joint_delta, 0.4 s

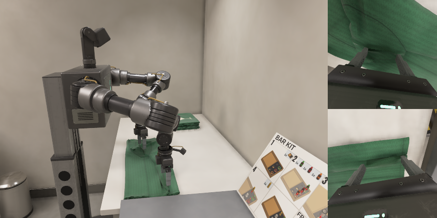R joints 84 40 -112 119 -69 -17 -20, 409 -263 852, 0 0 -100, 13 -99 0, 100. L joints 88 5 -124 133 -66 -24 52, 298 113 855, 0 0 -100, 33 -95 0, 80. Torso joints 783. Base. Camera 315 -1234 1470, 9 96 -27, 100 -10 -2

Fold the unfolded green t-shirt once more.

R503504498501501502427494 L500500502502498501583500 B500500500
